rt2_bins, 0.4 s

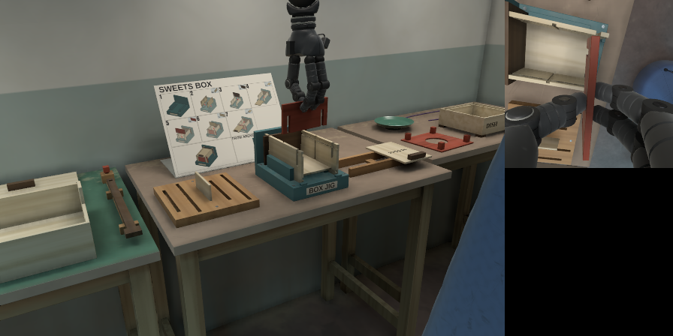R 840 -207 249, -6 0 -100, -99 -13 6, 2, tips 0 -12 176, 15 12 177, -15 12 177. Base. Camera -26 364 467, 84 -40 -35, -44 -89 -4

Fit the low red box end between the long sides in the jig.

0 123 107 106 127 129 107 255 128 128 128 128 128 128 128 128 128 128 128 128
